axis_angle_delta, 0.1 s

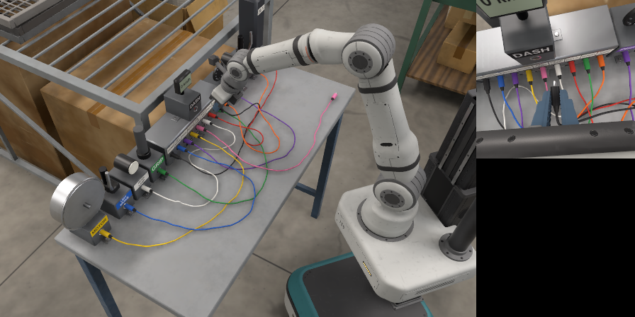R 433 -466 993, 23 -35 -91, -82 -57 1, 13. Base. Camera 711 588 1956, -21 -63 -75, -95 31 0

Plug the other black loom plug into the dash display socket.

position: 2.7 0.3 -1.2; rotation: -0.03 -0.09 1.00 5.5; gripper: 0.0
base: 0.0 0.0 0.0
